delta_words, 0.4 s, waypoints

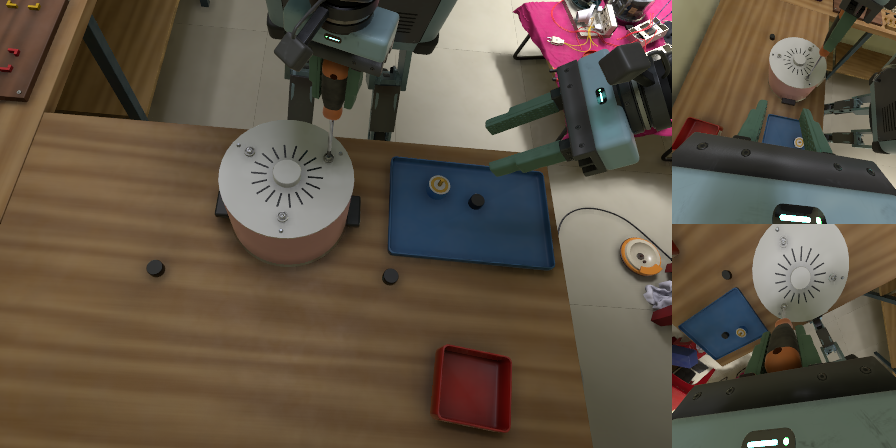R 28 438 371, 0 100 0, -94 0 35, 32. L 216 406 279, -71 71 4, 6 1 100, 46. Base. Camera 730, 6 92 40, 100 -7 0

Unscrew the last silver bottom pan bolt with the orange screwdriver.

R down 9 tipaway 1 cw 22 close 32 L right 0 tipaway 0 B500500500
